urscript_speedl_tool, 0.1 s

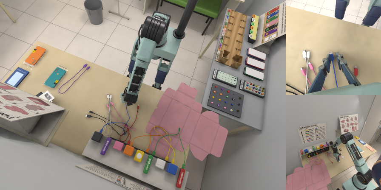R -7 1068 411, -8 94 34, 98 1 21, 22. Base. Camera 1105, 9 92 38, 100 -10 0

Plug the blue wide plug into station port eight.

speedl(in_tool([-0.005, -0.012, 0.011, 0.00, 0.00, 0.00]), a=5)
rq_move(214)
set_base([0.000, 0.000, 0.00])
